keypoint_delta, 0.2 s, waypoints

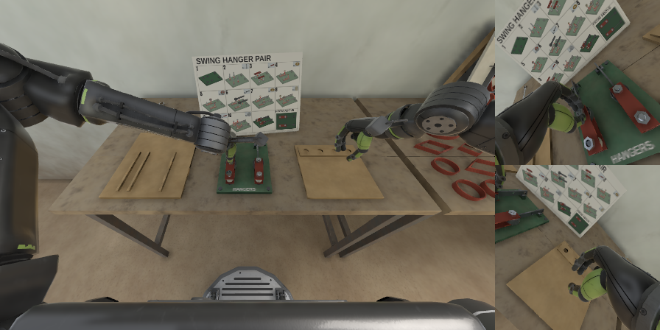R 285 343 336, 1 100 0, -25 1 97, 24, tips 15 27 124, 24 66 125, 6 66 125, -10 40 66, -21 39 59. L -57 410 373, -1 100 4, 0 4 -100, 10, tips 17 -35 124, 23 -59 125, 7 -61 125, -9 -40 59, -21 -40 54. Base. Head 0 50. Camera 463, 0 77 64, 100 0 0

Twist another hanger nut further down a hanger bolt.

R500500500501500495499500504t500500500i500500500m501500500r500500500l500500499 L495500500495499512520500484t497492497i500502499m500505498r500499498l500499498 B500500500
